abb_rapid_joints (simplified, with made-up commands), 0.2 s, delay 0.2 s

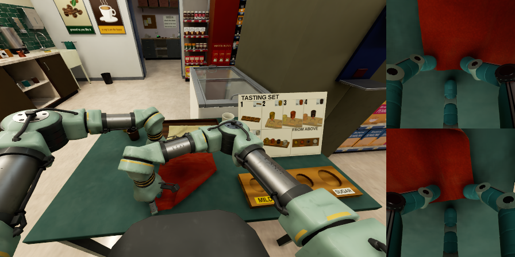R joints 83 -5 -92 106 -134 109 117, 335 121 15, 1 2 -100, -75 66 1, 33, tips 0 -23 147, 22 14 146, -20 12 147. L joints 95 25 -107 93 -113 91 -102, 523 117 16, 0 2 -100, -78 -63 -1, 34, tips 0 23 146, 23 -16 147, -21 -12 146. Torso joints 255. Base. Head -5 38. Camera 112 -6 523, 78 -7 -62, -9 -100 0
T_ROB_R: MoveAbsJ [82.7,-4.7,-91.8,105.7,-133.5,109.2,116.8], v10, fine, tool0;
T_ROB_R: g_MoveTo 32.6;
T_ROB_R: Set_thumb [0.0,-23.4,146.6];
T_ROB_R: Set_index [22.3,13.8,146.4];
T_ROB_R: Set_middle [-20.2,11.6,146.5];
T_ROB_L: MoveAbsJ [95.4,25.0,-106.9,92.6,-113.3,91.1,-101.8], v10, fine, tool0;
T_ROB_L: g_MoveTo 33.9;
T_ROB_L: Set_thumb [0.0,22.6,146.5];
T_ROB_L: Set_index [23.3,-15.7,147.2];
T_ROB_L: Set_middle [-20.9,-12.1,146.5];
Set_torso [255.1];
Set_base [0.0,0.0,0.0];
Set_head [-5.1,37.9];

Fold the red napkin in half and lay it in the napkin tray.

T_ROB_R: MoveAbsJ [82.9,-3.7,-91.7,105.9,-133.2,108.9,116.0], v20, fine, tool0;
T_ROB_R: g_MoveTo 18.5;
T_ROB_R: Set_thumb [0.0,-15.5,146.6];
T_ROB_R: Set_index [16.5,9.7,146.5];
T_ROB_R: Set_middle [-13.6,7.5,146.7];
T_ROB_L: MoveAbsJ [95.4,24.8,-106.8,93.9,-113.4,91.4,-100.5], v30, fine, tool0;
T_ROB_L: g_MoveTo 19.4;
T_ROB_L: Set_thumb [0.0,14.6,146.5];
T_ROB_L: Set_index [17.4,-10.2,146.2];
T_ROB_L: Set_middle [-14.7,-8.9,146.5];
Set_base [-0.1,0.1,0.0];
